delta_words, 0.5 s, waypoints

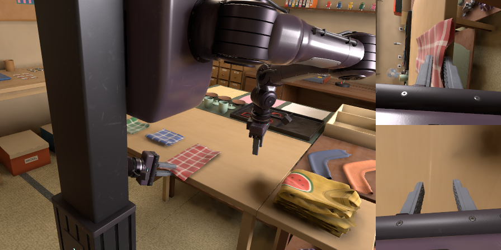R 290 461 903, 10 99 14, -45 17 -88, 45. L -25 543 848, 85 29 44, -19 95 -25, 17. Base. Camera 1332, 2 39 92, 100 -6 0

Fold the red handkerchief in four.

R right 0 L left 1 down 1 near 1 tipnear 2 tipleft 1 close 17 B500500500
